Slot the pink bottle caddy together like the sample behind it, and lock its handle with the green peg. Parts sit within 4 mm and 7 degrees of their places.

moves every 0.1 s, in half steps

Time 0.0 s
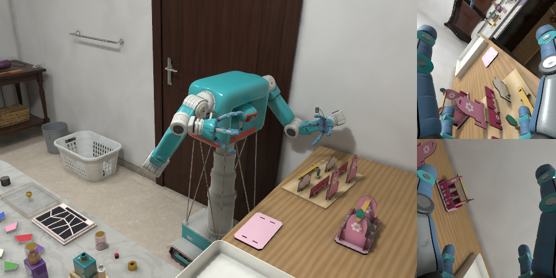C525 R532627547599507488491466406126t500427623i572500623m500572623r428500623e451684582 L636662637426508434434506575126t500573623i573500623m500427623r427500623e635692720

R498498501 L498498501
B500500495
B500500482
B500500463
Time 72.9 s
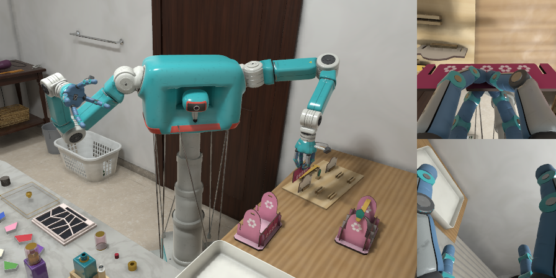C525 R410592511576507435441466427126t500427623i572500623m500572623r428500623e362649584 L603672563500600499509499400002t500507621i508500622m500492623r492500622e631579618

L418470435500496500500e475494411
L417470433e473498416
L420468434500496500500e467500418
L420468434e461496419
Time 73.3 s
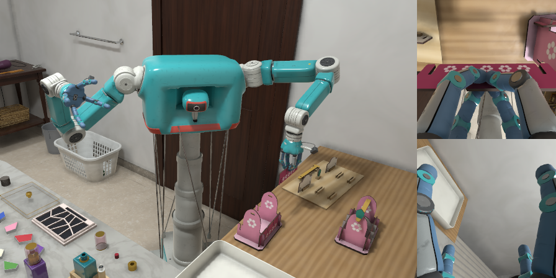C525 R410592511576507435441466427126t500427623i572500623m500572623r428500623e362649584 L585665548500600500512499401002t500507621i508500622m500492623r492500622e625579599

L418468435500498500500
L418470435498498501500
L420476434498496501500
L420488436
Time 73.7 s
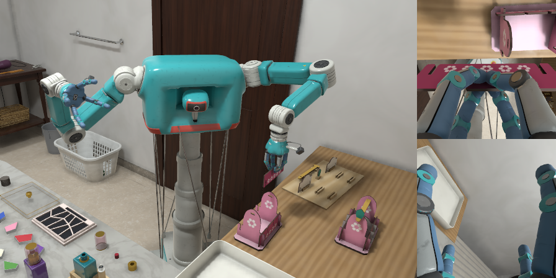C525 R410592511576507435441466427126t500427623i572500623m500572623r428500623e362649584 L567660533500600499514499401002t500507621i508500622m500492623r492500622e614579582

L423502437500498500500
L435518447500498500500
L451532461498498501500
L466542472498498501500
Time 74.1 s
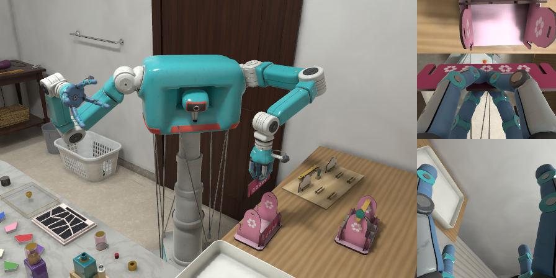C525 R410592510576507435441466427126t500427623i572500623m500572623r428500623e362649584 L553664521500600500516499401002t500507621i508500622m500492623r492500622e601584569

L473548478
L479554484
L488556490e474532482
L493558494t501474478m501538456
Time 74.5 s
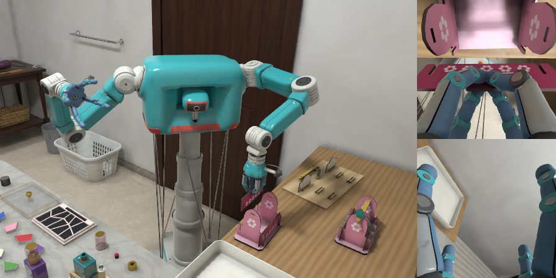C525 R410592511576507435441466427126t500427623i572500623m500572623r428500623e362649584 L548676517500600500516499401002t500507621i508500622m500492623r492500622e595591564

L495556498
L497546499
L500530500500498500500
L501514502
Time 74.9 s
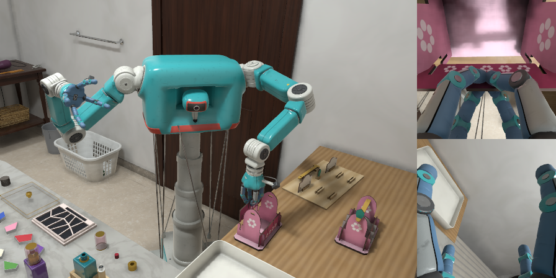C525 R410592511576507435441466427126t500427623i572500623m500572623r428500623e362649584 L547686517500600500517500401002t500507621i508500622m500492623r492500622e592598563

hold
hold
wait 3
L499496503
hold
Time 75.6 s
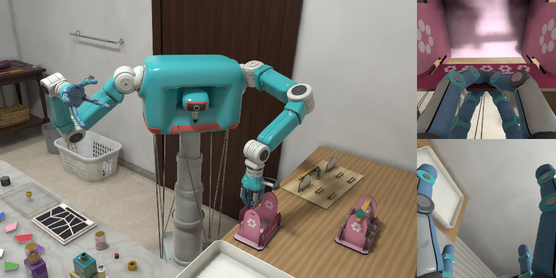C525 R410592511576507435441466427126t500427623i572500623m500572623r428500623e362649584 L547687517500600499517499401002t500507621i508500622m500492623r492500622e592598563

hold
hold
L501506497505502502500t501474478m501539455
L503516497508502505500
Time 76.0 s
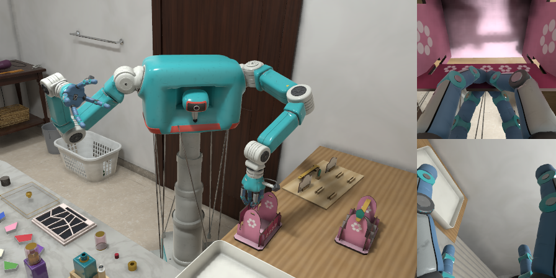C525 R410592511576507435441466427126t500427623i572500623m500572623r428500623e362649584 L548688517499600502516502401002t500507621i508500622m500492623r492500622e592599563

L501524497506502504500
L500526500503500501500
L499524503
L501520502
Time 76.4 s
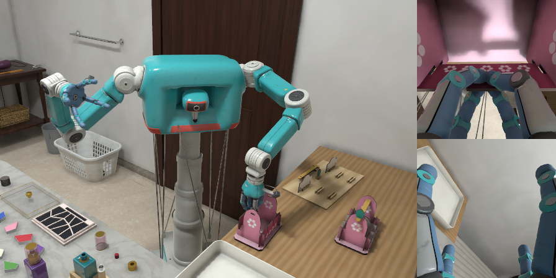C525 R410592511576507435441466427126t500427623i572500623m500572623r428500623e362649584 L548693516498600504516504401002t500507621i508500622m500492623r492500622e590604563

L501512502t501474478m501539455
L501506502t501474478m501539455
Lt501474478m501539455
Lt501474478m501539455
Lt501474478m501539455
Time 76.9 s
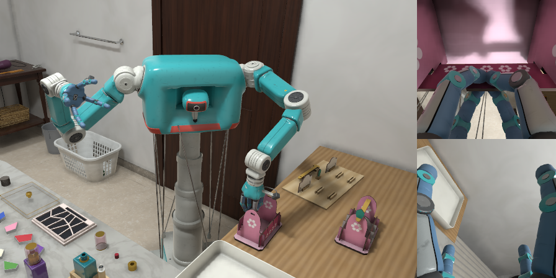C525 R410592511576507435441466427126t500427623i572500623m500572623r428500623e362649584 L548694516498600504516504401002t500507621i508500622m500492623r492500622e590605563

L499506503499500498500t501474478m501539455
L499514503t501474479m501539455
L499516503499502498500t501474479m501539455
L501514502t501475479m501539455
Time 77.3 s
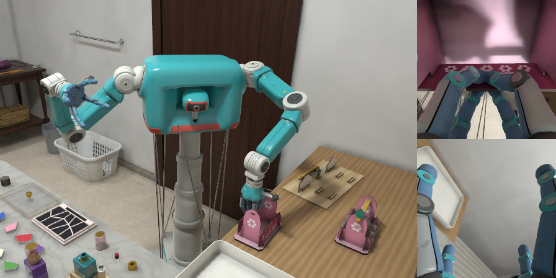C525 R410592511576507435441466427126t500427623i572500623m500572623r428500623e362649584 L547697517499600504516504401002t500507622i508500622m500492623r492500622e589606562

Lt501474479m501539455r538500460
L500506500t501474479m501539455
Lt501474479m501539455
Lt501474479m501539455
Lt501474479m501539455
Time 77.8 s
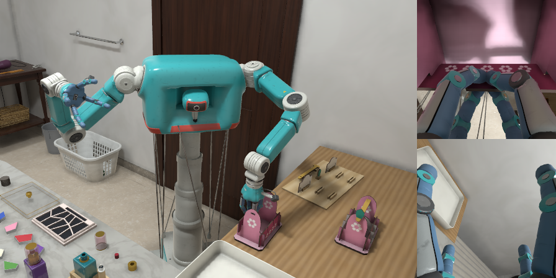C525 R410592511576507435441466427126t500427623i572500623m500572623r428500623e362649584 L548697517499600503515504401002t500507622i508500622m500492623r492500622e589606563

L500508500501500497500t501475479m501539455
L498512501503500497500t501475479m502539454
L497516499t501475479m502539454
L499516498504500499500t501475479i461500456m502539454
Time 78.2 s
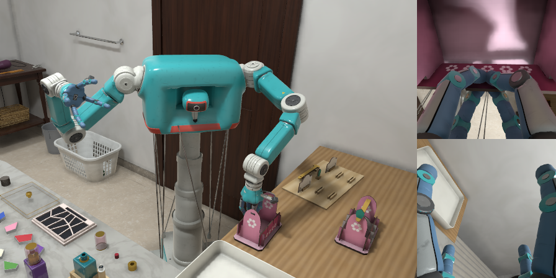C525 R410592511576507435441466427126t500427623i572500623m500572623r428500623e362649584 L547699516500600505515505401002t500507621i508500622m500492622r492500622e587608562

L500506500t501475479i461500457m502539454
Lt501475479m502539454
L499496503499500498500t501475479m502539454
Lt501475479m502539454
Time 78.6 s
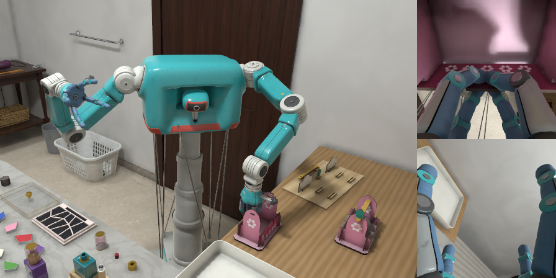C525 R410592511576507435441466427126t500427623i572500623m500572623r428500623e362649584 L547700517501600506516505401002t500507621i508500622m500492622r492500622e586609562

Lt501475479m502539454
L500498500t501475479m502539454
L501502502t501475479m502539454
L501508502t501475479m502539454
L501512502t501475479m502539454
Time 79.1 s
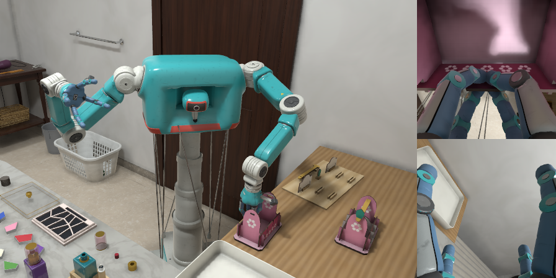C525 R410592511576507435441466427126t500427623i572500623m500572623r428500623e362649584 L547701516501600506516505401002t500507621i508500622m500492622r492500622e586609562

L500512500t501475479m502539454
Lt501475479m502539453
Lt501475480m502539454r538500461
Lt501475480m502539454
Lt501475480m502539454
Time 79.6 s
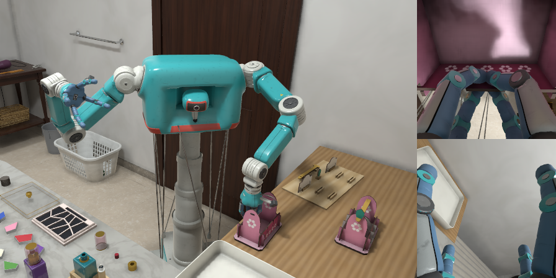C525 R410592511576507435441466427126t500427623i572500623m500572623r428500623e362649584 L547702516501600506516505401002t500507621i508500622m500492622r492500622e585610562

Lt501475479i461500456m502539453
L501500502t501475479m502539453
L501498502t501480486i467500470m502534468r532500473
Lt500493496i486500492m501514492r513500493
Lt500501500i501500500m500499500r499500500
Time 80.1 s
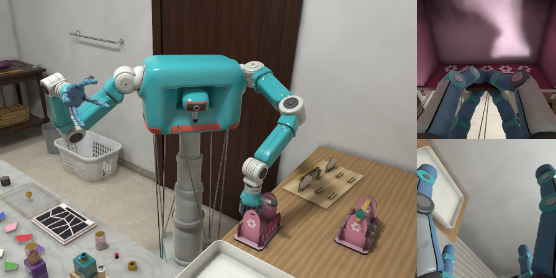C525 R410592511576507435441466427126t500427623i572500623m500572623r428500623e362649584 L548702516501600505516505401004t500509622i508500623m500491623r491500623e585610562

Lt500502500i502500500m500498500r498500500
Lt500503500i503500500m500497500r497500500
Lt500503500i504500500m500497500r497500500
Lt500510500i510500500m500491500r490500500
Lt500511500i510500500m500490499r490500499
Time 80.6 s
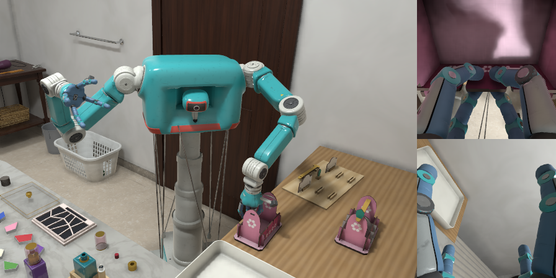C525 R410592511576507435441466427126t500427623i572500623m500572623r428500623e362649584 L548702517501600506516505401018t500516622i515500623m500484623r485500623e585610562

Lt500507501i507500500m500493500r493500500
Lt500501501m500497501r497500501
Li500500501m500500501r500500501
Lt500499500
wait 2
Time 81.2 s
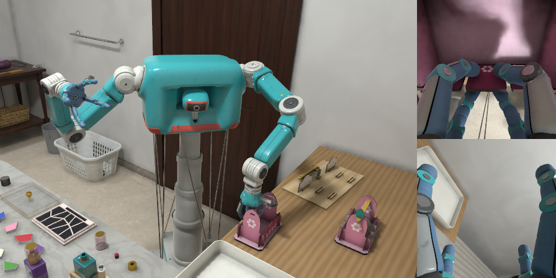C525 R410592511576507435441466427126t500427623i572500623m500572623r428500623e362649584 L548702517501600506516505401026t500520623i520500624m500480623r480500623e585610562

L498482501
L498464501
L500440500
L501420502
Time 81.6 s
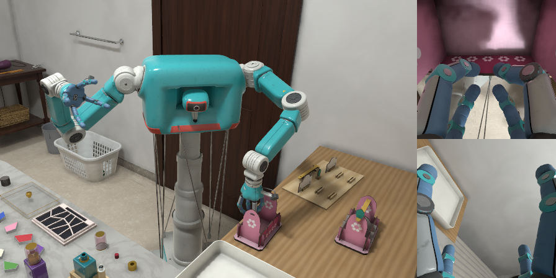C525 R410592511576507435441466427126t500427623i572500623m500572623r428500623e362649584 L548693516501600505516505401026t500520623i519500624m500480623r480500623e587605562

L504402505
L509396512502500499500
L526406529504500499500
L544424548507502495500
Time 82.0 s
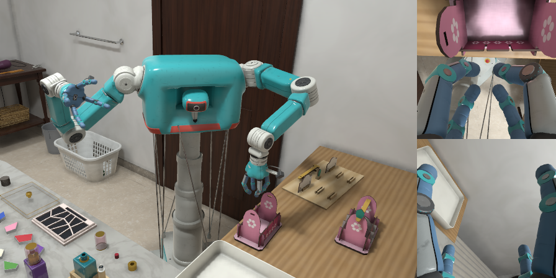C525 R410592511576507435441466427126t500427623i572500623m500572623r428500623e362649584 L552673521502600507516507401026t500520623i519500624m500480623r480500623e595591565

L562454562508502493500
L571482574510502492500
L576500578510504492500e554478548
L576506578510504492500
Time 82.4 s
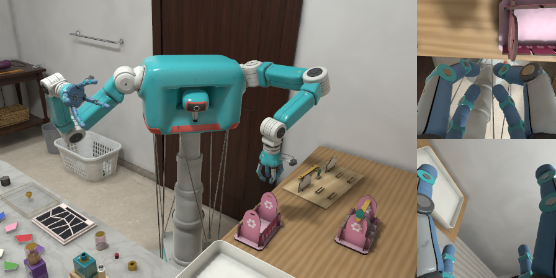C525 R410592511576507435441466427126t500427623i572500623m500572623r428500623e362649584 L568669536508599513514512402026t500520623i519500624m500480623r480500623e607584574

L576506576510504492500
L576506576510504492500
L574506577508502493500
L575508579508502493500
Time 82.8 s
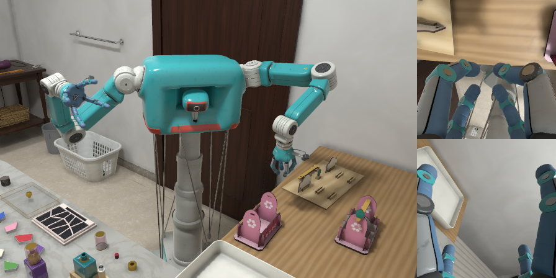C525 R410592511576507435441466427126t500427623i572500623m500572623r428500623e362649584 L584671553514597519512518402026t500520623i519500624m500480623r480500623e618582587

L576506578510504492500
L576506576509504490500e531488561
L576506576509502490500e527488560
L574506577510502492500
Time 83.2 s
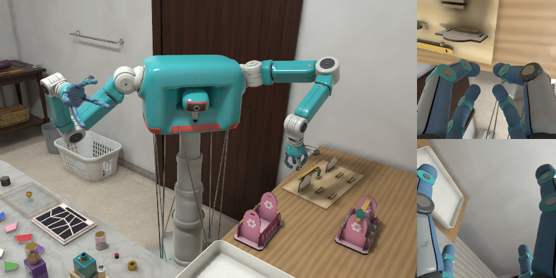C525 R410592511576507435441466427126t500427623i572500623m500572623r428500623e362649584 L601673570521594525511523403026t500520623i519500624m500480623r480500623e626579601

L576506578510504492500
L576508578508504493500
L574506577508504493500
L575506579509502490500
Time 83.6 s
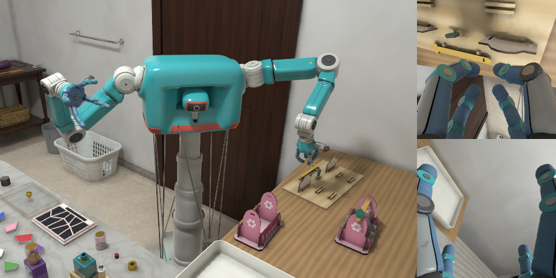C525 R410592511576507435441466427126t500427623i572500623m500572623r428500623e362649584 L618674587527591531510529405026t500520623i519500624m500480623r480500623e631579618

L576506576509502490500
L576508576510504492500
L576506576508504493500
L576506578508502493500
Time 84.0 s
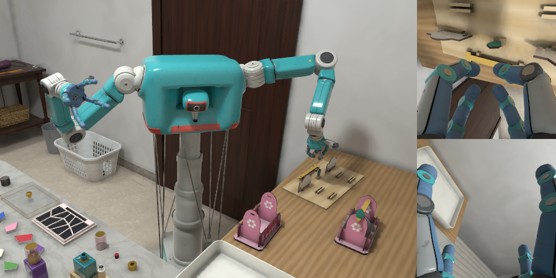C525 R410592511576507435441466427126t500427623i572500623m500572623r428500623e362649584 L635676604533587536510535407026t500520623i519500624m500480623r480500623e632578633

L576506576508502493500
L573508575509504490500
L569514570507504491500
L562522562506502493500
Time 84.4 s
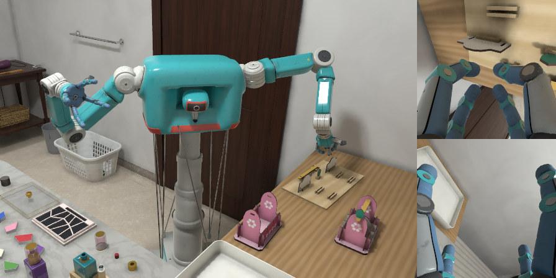C525 R410592511576507435441466427126t500427623i572500623m500572623r428500623e362649584 L651679621539583540510540409026t500520623i519500624m500480623r480500623e631577643

L549530552
L538534539501500497500
L525530527
L515524516
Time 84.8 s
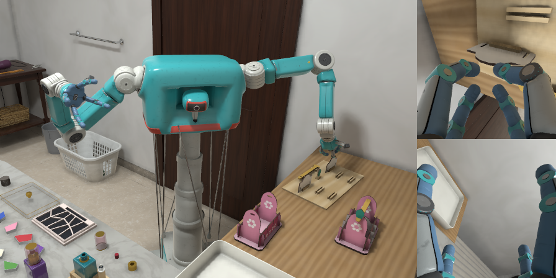C525 R410592511576507435441466427126t500427623i572500623m500572623r428500623e362649584 L658686628540582541510541409026t500520623i519500624m500480623r480500623e631579643

L507512506
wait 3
L500498500
hold
L500500500
hold
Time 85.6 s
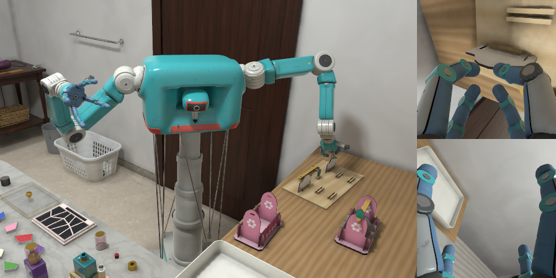C525 R410592511576507435441466427126t500427623i572500623m500572623r428500623e362649584 L659688629540582541510540409026t500520623i519500624m500480623r480500623e632580642

L500498500
hold
hold
L505508502501502502500
L511520507
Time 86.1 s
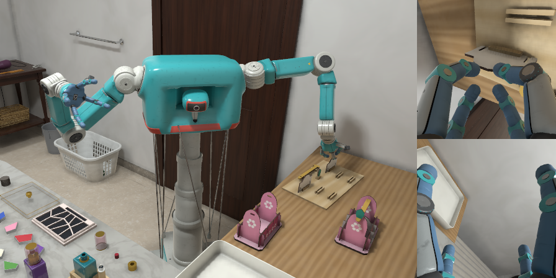C525 R410592511576507435441466427126t500427623i572500623m500572623r428500623e362649584 L660689629540582541509541409026t500520623i519500624m500480623r480500623e632581641

L513528512
L514528514
L513524512
L511520511
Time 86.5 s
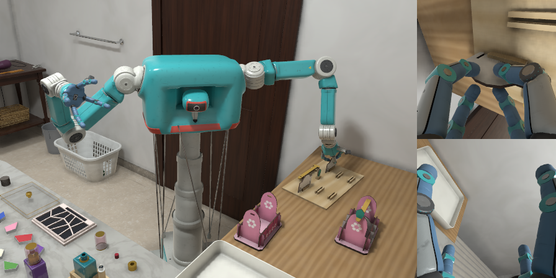C525 R410592511576507435441466427126t500427623i572500623m500572623r428500623e362649584 L662695632540582541509541409026t500520623i519500624m500480623r480500623e633584638

L505510507499502503500
hold
L500496500500500500500
L500498500t500496500i495500500m500505500r505500500
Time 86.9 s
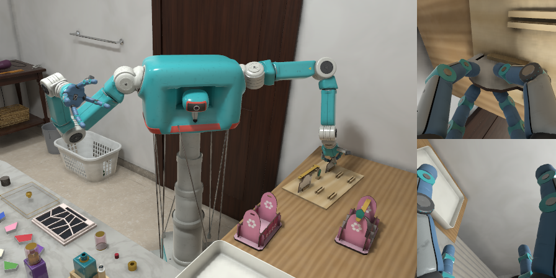C525 R410592511576507435441466427126t500427623i572500623m500572623r428500623e362649584 L663696632539582541508541409026t500519623i519500624m500480623r481500623e633585638

Lt500495500i494500500m500506500
Lt500495500i494500500m500506500r506500500
Lt500495500i493500499m500506499r506500499
Lt500495500i494500499m500506499r506500499
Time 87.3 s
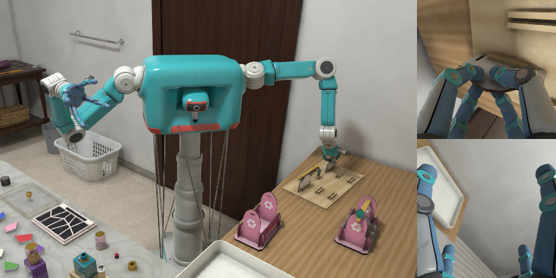C525 R410592511576507435441466427126t500427623i572500623m500572623r428500623e362649584 L663696632539582541508541409012t500513623i512500623m500487623r487500623e633585638

Lt500495500i494500500m500506500r505500500
Lt500495500i499500500m500505500r505500500
Lt500494497i491500495m500509495r508500496
Lt500482488i473500480m500526480r525500481
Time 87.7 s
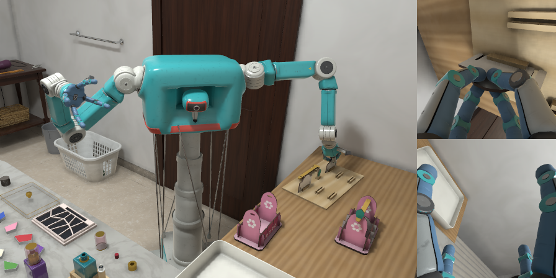C525 R410592511576507435441466427126t500427623i572500623m500572623r428500623e362649584 L663696632539582541508541409005t500509623i509500623m500491623r491500623e633585638

Lt500473476i462500462m500537462r536500463
Lt500471474i461500458m500538459r538500459
Lt500473475r537500460
Lt500473476
hold
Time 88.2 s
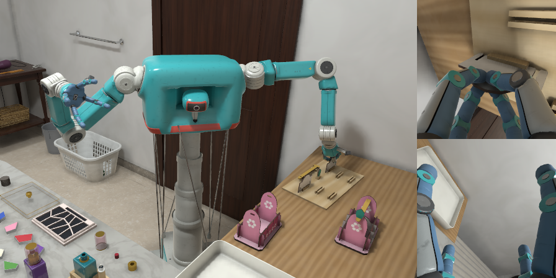C525 R410592511576507435441466427126t500427623i572500623m500572623r428500623e362649584 L663696632539582541508541409002t500507621i508500622m500492622r492500622e633585638

hold
L499484498
L499468498
L501450502
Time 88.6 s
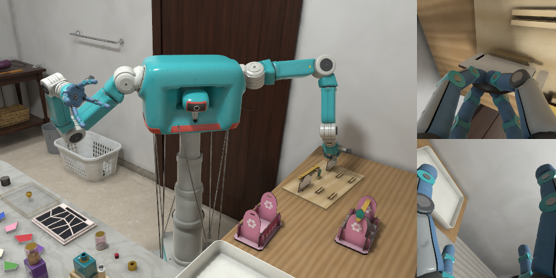C525 R410592511576507435441466427126t500427623i572500623m500572623r428500623e362649584 L663692632539582541508541409002t500507621i508500622m500492622r492500622e632583640

L499434503
L495416498
L488406490500504500500
L469416469500512500500
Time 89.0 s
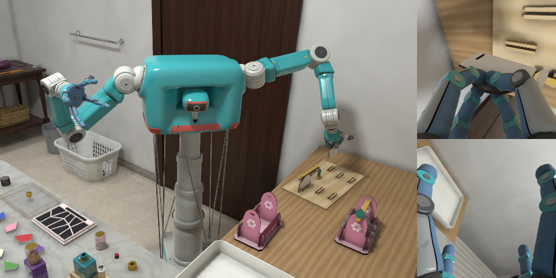C525 R410592511576507435441466427126t500427623i572500623m500572623r428500623e362649584 L661674630541582539506541409002t500507621i508500622m500492622r492500622e628575652

L451436450500518500500
L439460433502524499500t500474477i461500458
L431480425502526499500
L430488422500528500500
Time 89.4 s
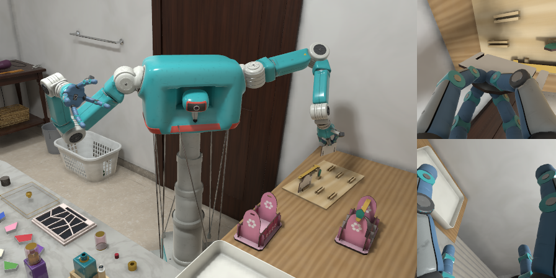C525 R410592511576507435441466427126t500427623i572500623m500572623r428500623e362649584 L647667615547582532490541409002t500507621i508500622m500492622r492500622e628573652

L431490424500528500500
L429490424500526500500
L429488424500526500500
L431488424500528500500e509512422
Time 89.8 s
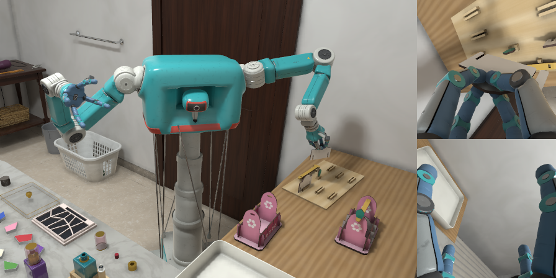C525 R410592511576507435441466427126t500427623i572500623m500572623r428500623e362649584 L632665597553582521471541413002t500507621i508500622m500492622r492500622e631577639

L431488424500528500500
L431488424500526500500
L429490424500526500500
L431488424500528500500
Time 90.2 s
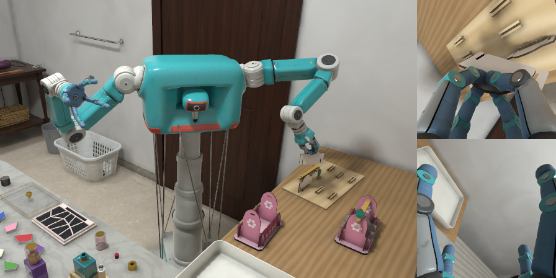C525 R410592511576507435441466427126t500427623i572500623m500572623r428500623e362649584 L616663580556582510454541421002t500507621i508500622m500492622r492500622e631580620

L431488424500528500500e481506409
L431488424500526500500
L431488424500526500500
L431488424500528500500
